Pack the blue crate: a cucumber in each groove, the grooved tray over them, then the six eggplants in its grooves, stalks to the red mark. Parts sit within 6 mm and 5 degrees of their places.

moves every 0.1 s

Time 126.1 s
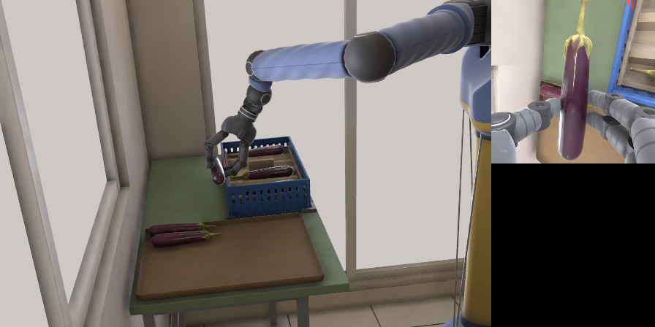C522 R464681682447584493582553520031t500473676i515527677m485528678e567582595

R518496535510471499500
R517497535510471497500
R517497535509471496500
R518498536509470495500
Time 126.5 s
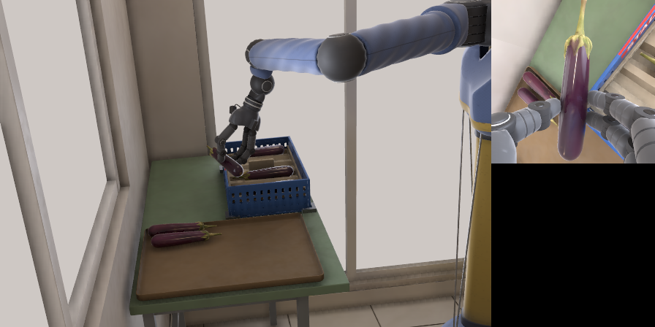C522 R472680697454588485567545560031t500473676i515527677m485528678e553584609

R519498539509469493500e459478551
R520499541509467491500e460461557
R522499544508466490500e462454564
R523501547507465489500e467458564
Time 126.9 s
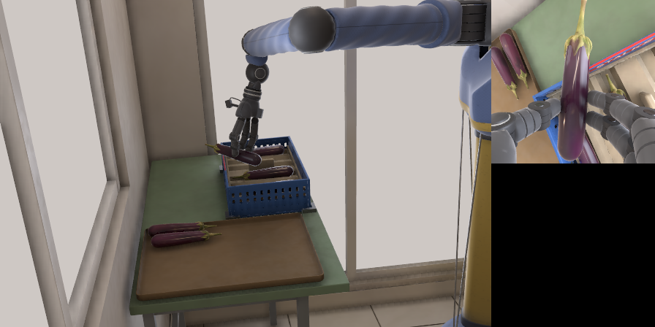C522 R481681715474594480534529590031t500473676i515527677m485528678e537570631

R523502549506466488500e471460567
R523504548504468488500e476466565
R523506548503473489500e480470566
R523508548502480492500e484474563
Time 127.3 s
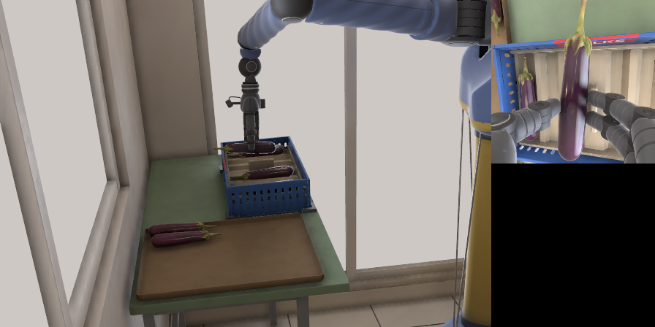C522 R491684735498598479497521598031t500473676i515527677m485528678e528554657

R524512548501488495500e486489554
R524515546e487506543
R520518537501499499500e490504539
R514520525e493499535
